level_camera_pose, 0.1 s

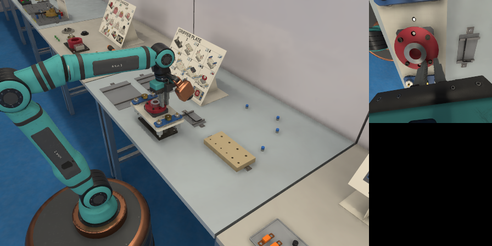R -93 719 1119, 0 100 0, 74 0 67, 16. Base. Camera 1700, 0 59 80, 100 1 0
R477680530500600500574500567016 B500500500

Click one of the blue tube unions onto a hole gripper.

R477678530500600500572500569024
